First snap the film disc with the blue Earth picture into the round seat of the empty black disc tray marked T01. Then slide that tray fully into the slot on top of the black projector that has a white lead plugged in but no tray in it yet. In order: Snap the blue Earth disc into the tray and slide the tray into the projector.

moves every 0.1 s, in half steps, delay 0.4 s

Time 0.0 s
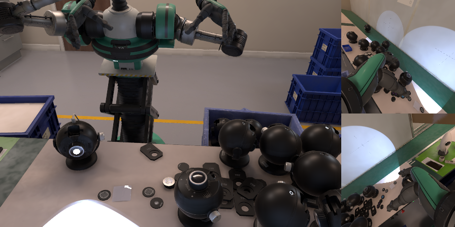C533 R441563458563557447427518434096t515488623i521606624m504606625r487607622l472604602e351561501 L528556441458555428415505553096t515512623i521394624m504394625r487393622l472396602e570591531

hold
Lm500502500
Li498500500m500519499r500511501l500502501
Li496500500m500544485r500542494l502524507
Li495500500m502554462r502563467l506554496
Lm502539457r503549448l507560468
Li498500500m502516471l505536455
Ll501509466
Lm500501494r500500496l500499485
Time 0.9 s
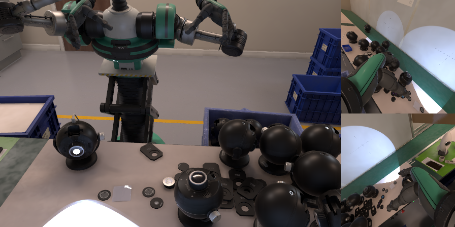C533 R441563458563557447427518434096t515488623i521606624m504606625r487607622l472604602e351561501 L528556441458555428415505553091t515512623i519395624m504418622r487412622l472404606e570591531

Li500501500m500500495r500499495
L486522503505502496500t500494502i500506502l500499497
L467556508512504491500t500489501i500511501
L454582510518506485500t500489501i500515498
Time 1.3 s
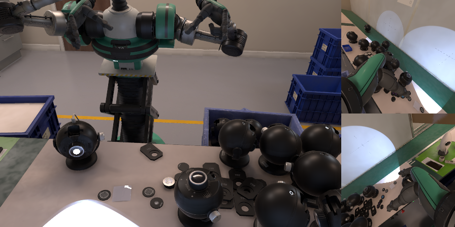C533 R441563458563557447427518434096t515488623i521606624m504606625r487607622l472604602e351561501 L528556441458555428415505553071t515512623i515395624m506457579r490461571l479462565e570591531

L451590512519506484500t500490499i500511495
L451590512521506485500t500491495i500510488
L451588512520506486500t500489489i501510485
L449588511520506486500t501489484i500504493
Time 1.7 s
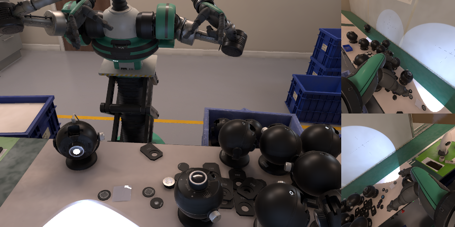C533 R441563458563557447427518434096t515488623i521606624m504606625r487607622l472604602e351562501 L525561441459559430416505554062t515506625i515402626m506457574r490460566l478461559e570592532

L449588511521506485500t500496491i500502495
L449588511521506485500t500498495i500500498
L449588511519506484500t499498502i500505497m500500499r500500499
L450588510518506485500t500498497i500500499m500500501r499500500
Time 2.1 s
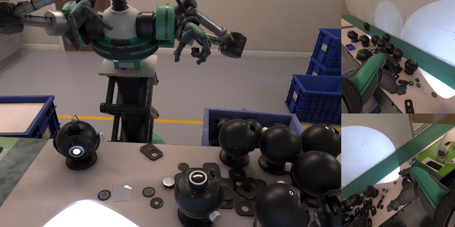C533 R441563458563557447427518434096t515488623i521606624m504606625r487607622l472604602e351562501 L515580444463572441419506558038t516492619i516420613m506457574r490460566l478460559e570594530

L450588510520506486500t499497500i500503500m500500499r500500499
L449590511520506486500t500500497i500498500m500500501r500500501
L449590511521506485500
L451588508521506485500
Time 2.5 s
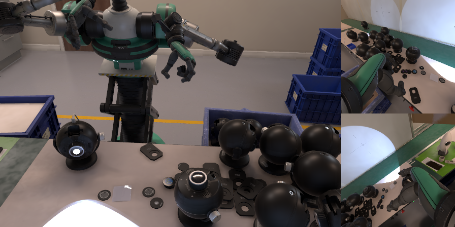C533 R441563458563557447427518434096t515488623i521606624m504606625r487607622l472604602e351562501 L504600447470583454422507563031t516486610i516422608m506457574r490460566l478460559e565601523

L452584506520506486500
L457582502518506485500e462528475
L465578496518506485500e465522477
L472570488517506487500
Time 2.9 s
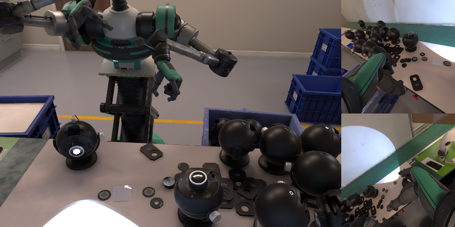C533 R441563458563557446427518434096t515488623i521606624m504606625r487607622l472604602e351562501 L494619450478592468426505567030t516484608i516422608m506457574r490460566l478460559e557610516

L478564482516506489500
L483558474513504489500
L488554469513504489500
L491552469515504490500
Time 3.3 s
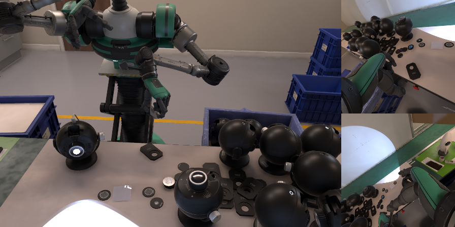C533 R441563458563557446427518434096t515488623i521606624m504606625r487607622l472604602e351561501 L485637451487597481429504571030t516485607i516421608m506457575r490460566l478460559e549616510

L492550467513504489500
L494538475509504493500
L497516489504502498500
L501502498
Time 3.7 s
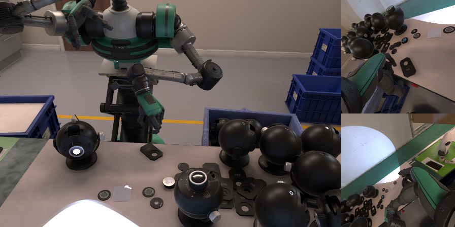C533 R441563458563557446427518434096t515488623i521606624m504606625r487607622l472604602e351562501 L482650446495600493432502573030t516485607i516421608m506457575r490460566l478460559e542620506

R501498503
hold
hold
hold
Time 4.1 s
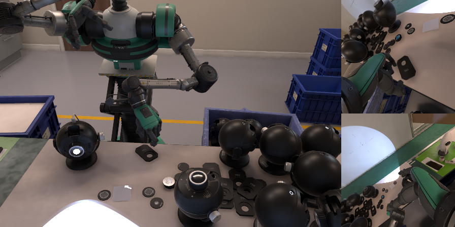C533 R441563458563557447427518434096t515488623i521606624m504606625r487607622l472604602e351562501 L481658441500600500434500575030t516485607i516421608m506457575r490460566l478460559e537621504

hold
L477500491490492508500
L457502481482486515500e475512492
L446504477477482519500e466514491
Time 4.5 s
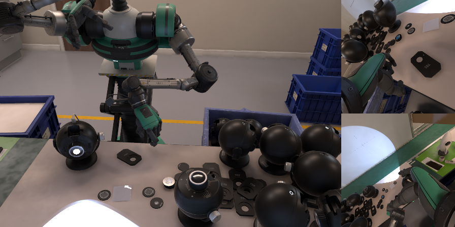C533 R441563458563557447427518434096t515488623i521606624m504606625r487607622l472604602e351562501 L481658441500600500434500575030t516485607i516421608m506457575r490460566l478460559e537621504

L445502474476482521500
L444502476476482521500
L446504477477482519500
L446504477477480519500
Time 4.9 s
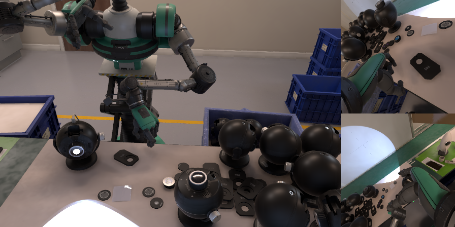C533 R441563458563557447427518434096t515488623i521606624m504606625r487607622l472604602e351562501 L477658439495600494430501572030t516485607i516421608m506457575r490460566l478460559e534622503

L451504477479482520500
L469502486486490512500
L489500496
hold
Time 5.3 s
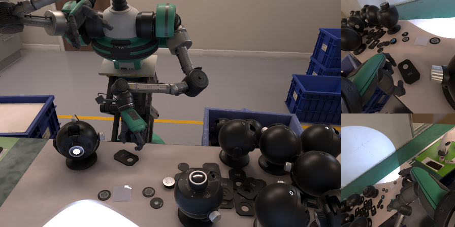C533 R441563458563557447427518434096t515488623i521606624m504606625r487607622l472604602e351561501 L465659433483596476421501562030t516485607i516421608m506457575r490460566l478460559e526626502

hold
L500516500
L500532500e502504504
L500534500
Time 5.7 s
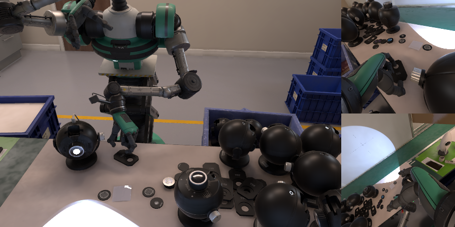C533 R441563458563557447427518434096t515488623i521606624m504606625r487607622l472604602e351561501 L457659430477591465416500555030t516485607i516421608m506457575r490460566l478460559e521629502

L501522498
L500512500
hold
hold
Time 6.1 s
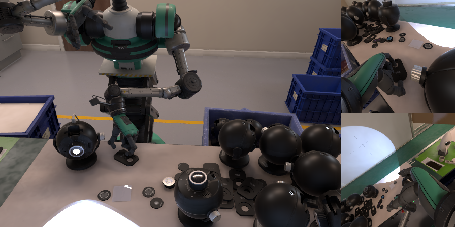C533 R441563458563557447427518434096t515488623i521606624m504606625r487607622l472604602e351561501 L457663430477591465417500555030t516485607i516421608m506457575r490460566l478460559e521629503

hold
Lt501495499i500506500
Lt501491500i500508501
Lt500497500i500503500m500500499r500500499
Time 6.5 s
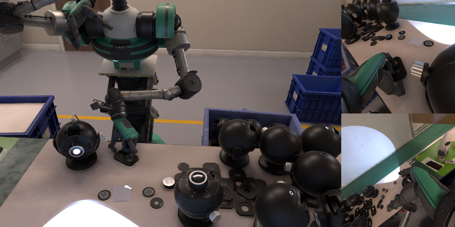C533 R441563458563557446427518434096t515488623i521606624m504606625r487607622l472604602e351561501 L458666430477591465417500555030t516485607i516422607m506457575r490460566l478460559e521630503

Lt500497499i500502499m500500497r500500497l501500498
hold
Lt501495499i501505499m500500497r500500497l501500497
Lt500494499m500500497r500500497
Lm500500497r500500497l500500498
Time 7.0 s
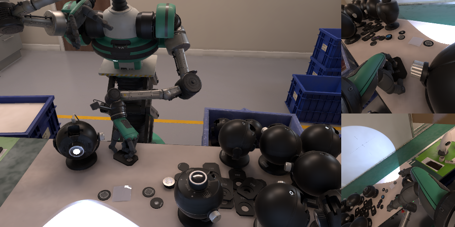C533 R441563458563557447427518434096t515488623i521606624m504606625r487607622l472604602e351561501 L457666430477591465417500555023t516480607i517427607m506457574r490460566l478460559e521630503

Lt500495498i500504499m500500497r500500497l500500498
L507500500504506498500t500497499i500503500m500500497l500500498
L522498499515516490500r500499498l500499498
L538498499521524485500m500499499l500499499
L547498500523526481500t500496499i500504499m500499499r500498499
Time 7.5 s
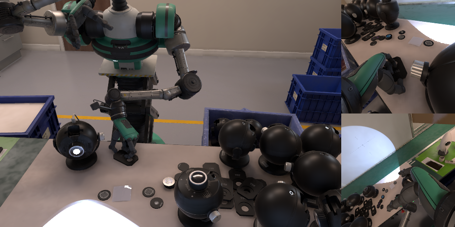C533 R441563458563557447427518434096t515488623i521606624m504606625r487607622l472604602e351561501 L457666430477591465417500555023t517480607i517427607m506457569r490460561l479460556e521630503

L554498500524528479500t500497499i500503499
L557498499522528478500
L554498500520526479500m500500501r500500501e535470496
L548498501518526478500
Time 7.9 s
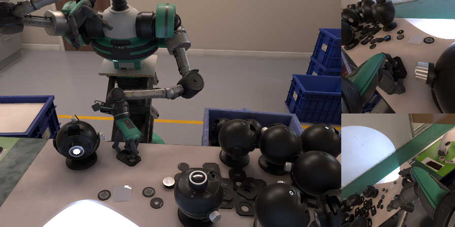C533 R441563458563557447427518434096t515488623i521606624m504606625r487607622l472604602e351561501 L462666430480595475422500563023t517480607i517427608m506456566r490459559l478459553e524628503

L535498500514538480500l500500501
L517500499506562490500
L504500500501578498500
L501500503500584500500e564468529
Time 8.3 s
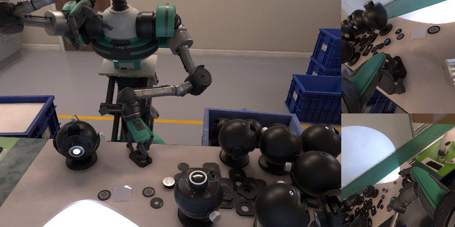C533 R441563458563557447427518434096t515488623i521606624m504606625r487607622l472604602e351561501 L473666431492599493436500577024t517480607i516427608m506456566r490458559l478459553e532623502

L499500502500586500500t500496499m500500499r500500499l501500499
L498500499501586503500t500495499i501504499m500500498
L497500501501586503500i501505499r499499498l500499498
L499500502501586503500t500494499m500500498
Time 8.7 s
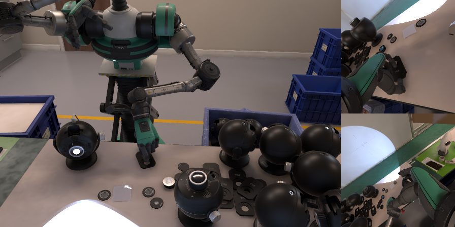C533 R441563458563557447427518434096t515488623i521606624m504606625r487607622l472604602e351561501 L479666431501600500471500596023t517480607i517427607m506456567r490458559l478459554e541618505

L499500502501586503500t500493498i501506498m500500498r500499498
L499500502501586503500l500500499
L497500501501586503500
L497500501501586505500m500499499
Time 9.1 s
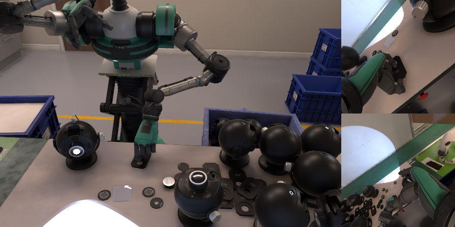C533 R441563458563557447427518434096t515488623i521606624m504606625r487607622l472604602e351561501 L478666431501600500532499595023t517480607i517427607m506456565r490458558l479459553e551611509

L498498499501586505500
L498498499501586503500
L497498501499568502500e459500464
L497498501499536502500
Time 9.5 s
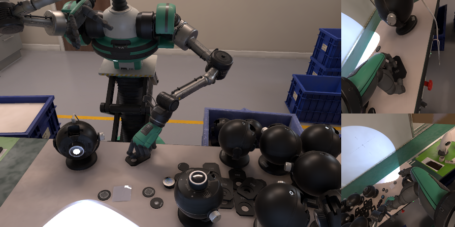C533 R441563458563557447427518434096t515488623i521606624m504606625r487607622l472604602e351561501 L479666431502600500580499560023t517480607i517427607m506456563r490457557l478458551e552608508

L500498500
Lt500495499i500505499
Lt500496499i500503500m500501501
Lt500498500i500502500m500500501
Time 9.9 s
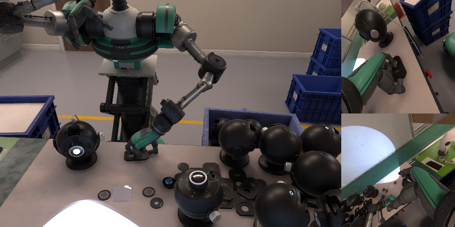C533 R441563458563557447427518434096t515488623i521606624m504606625r487607622l472604602e351561501 L478666431500600500600500507024t517480607i517427607m506455563r490457556l478458551e544609501

Lt500500499i501500500m500499500
Lt500501500i500499499m500499499
Lt500502500i500498499
Lt499504501i499497500m500501501r500500501l500500501
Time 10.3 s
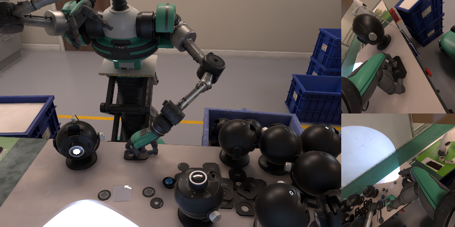C533 R441563458563557447427518434096t515488623i521606624m504606625r487607622l472604602e351561501 L478666431500600500600500502024t517479607i517427608m506455563r490457556l478458551e543608500

Lt499504500i499496500m500502506r500501502
Lm500502507r500502506l501502505
Lm500501507r500501504l501501503
Lt500501500m500500506r500501503l501502504
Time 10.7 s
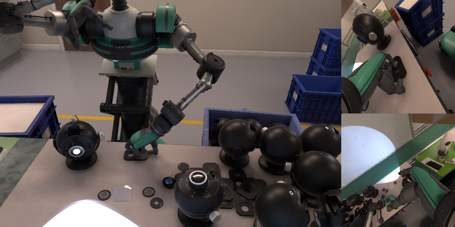C533 R441563458563557447427518434096t515488623i521606624m504606625r487607622l472604602e351561501 L478666431500600500600500502025t517480607i517426607m506454562r490457556l478458551e543608500

Lr500500502l501502503
hold
Lm500500501r500500502l500500502
L500490500498496499500r500500502
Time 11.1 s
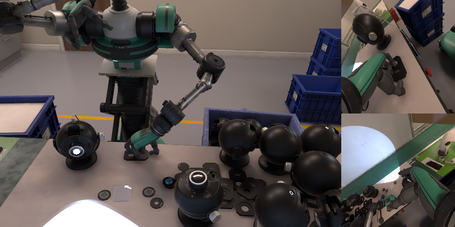C533 R441563458563557447427518434096t515488623i521606624m504606625r487607622l472604602e351561501 L478666431500600500600500503030t516484607i516422607m506457570r490459561l478460555e543608500

L502476501495490497500
L508468491490484497500r500500502l500499501
L520472475489478496500
L534480455487474494500
